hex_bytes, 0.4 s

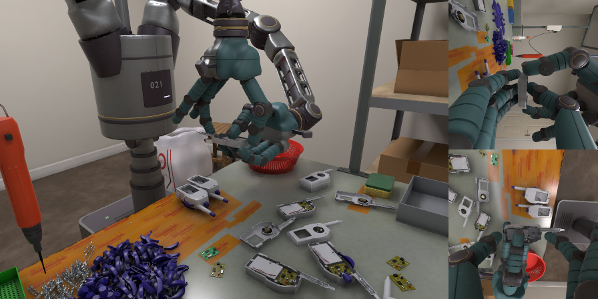R 13 225 740, -1 100 0, -80 -1 60, 111, tips 0 -71 232, 37 164 206, 0 69 235, -37 164 206. L 25 249 734, -73 1 -68, -1 -100 0, 3, tips 0 22 231, 37 -18 235, 0 -9 233, -37 -19 235. Camera 415, -1 35 94, 100 2 0

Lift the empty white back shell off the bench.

7FC80464F800800800731800800800800800800800800800800800800800800800800800800FFF8007D17EC80081B7F280080E7FA80081A7F3
